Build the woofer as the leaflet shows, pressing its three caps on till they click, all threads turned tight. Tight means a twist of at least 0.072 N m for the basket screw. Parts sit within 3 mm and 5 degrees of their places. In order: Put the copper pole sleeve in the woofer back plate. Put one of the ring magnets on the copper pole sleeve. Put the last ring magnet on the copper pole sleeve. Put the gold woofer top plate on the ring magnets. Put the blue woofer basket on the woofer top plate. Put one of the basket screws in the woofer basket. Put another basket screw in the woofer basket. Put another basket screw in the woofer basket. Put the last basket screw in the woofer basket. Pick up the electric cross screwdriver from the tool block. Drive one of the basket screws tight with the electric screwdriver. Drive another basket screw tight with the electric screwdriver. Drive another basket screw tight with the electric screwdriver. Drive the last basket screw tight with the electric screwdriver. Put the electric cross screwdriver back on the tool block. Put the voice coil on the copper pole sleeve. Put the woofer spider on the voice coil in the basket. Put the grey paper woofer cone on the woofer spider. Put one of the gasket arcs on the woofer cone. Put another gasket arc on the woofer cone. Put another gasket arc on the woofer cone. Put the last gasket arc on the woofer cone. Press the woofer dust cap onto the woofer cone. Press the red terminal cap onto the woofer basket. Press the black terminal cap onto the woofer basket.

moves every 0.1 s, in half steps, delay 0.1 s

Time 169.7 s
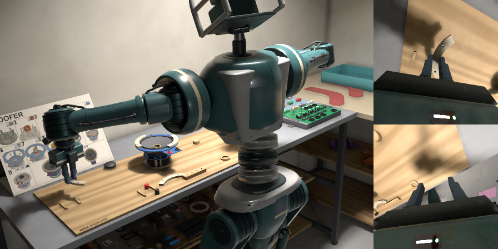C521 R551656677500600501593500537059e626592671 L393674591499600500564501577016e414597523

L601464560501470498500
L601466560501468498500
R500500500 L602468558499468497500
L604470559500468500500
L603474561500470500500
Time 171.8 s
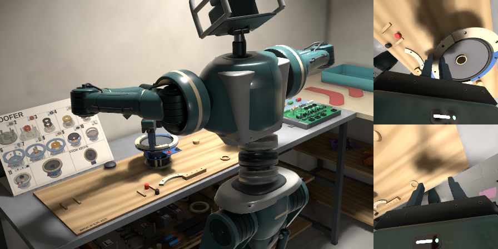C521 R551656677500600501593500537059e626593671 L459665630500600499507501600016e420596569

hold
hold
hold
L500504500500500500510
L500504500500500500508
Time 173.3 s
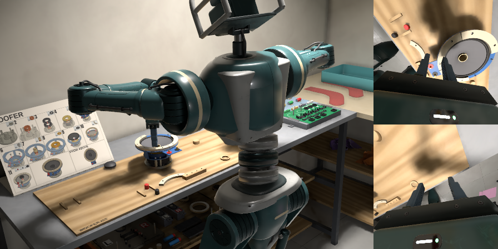C521 R551656677500600501593500537059e626593671 L462659624499600500487500599030e418593566

L529550454498434499500e496524488
L527558459498432499500
L522562468500438500500
L513560477500448500500
L508550486501462498500
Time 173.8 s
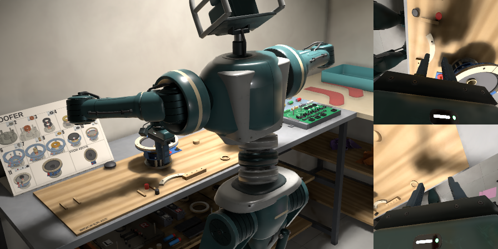C521 R551656677500600501593500537059e626593671 L470672613500600500434500575030e418601562

L504536495501480498500
L501522498500492500500
L501510498
L500502500
hold
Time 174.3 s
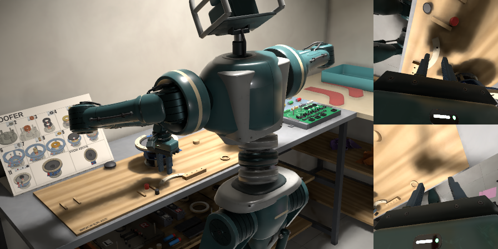C521 R551656677500600501593500537059e626593671 L471681610500600500421500561030e418607561

hold
L499506502
L501516503
L502528501
L502536501499500502500
L502530501
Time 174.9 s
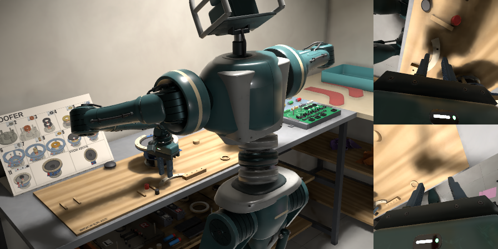C521 R551656677500600501593500537059e626593671 L471686611500600500421500561030e419609561

L499518502
L500508500
hold
hold
L500500500500500500470
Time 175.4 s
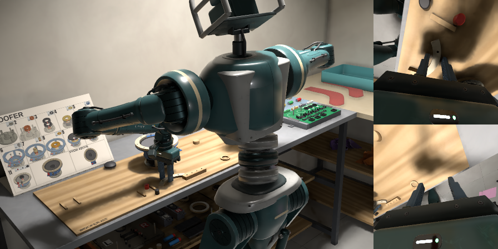C521 R551656677500600501593500537059e626593671 L471689611499600500421500561030e420612562

hold
hold
hold
hold
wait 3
L500488500
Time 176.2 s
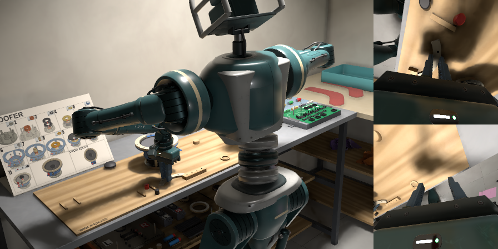C521 R551656677500600501593500537059e626593671 L471689611499600499421500561014e420612562

L500472500
L501444503500502500500
L500420504500506500500e488452502
L500398511500512500500e491440507
L500388517498516499500e493436508
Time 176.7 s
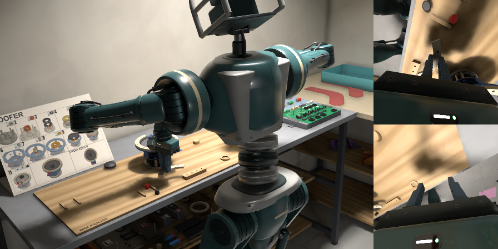C521 R551656677500600501593500537059e626593671 L471678611499600500422499563014e418605562

L497382525498522499500
L496384533500524500500
L491390544499524502500
L488394556497526501500
L487402566498526499500
